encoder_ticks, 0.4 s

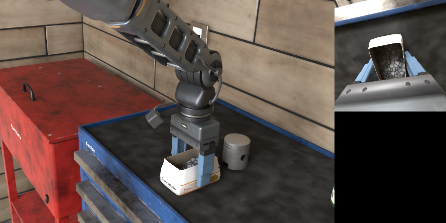R joints 121 99 -124 96 97 -56 14, 360 -545 985, 0 0 -100, 70 71 0, 72. Torso joints 486. Camera -350 -599 1421, 91 14 -40, 17 -98 4
3430,3173,638,3137,3148,1414,2209,72,486

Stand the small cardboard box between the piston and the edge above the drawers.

3430,3171,636,3137,3145,1415,2212,94,486
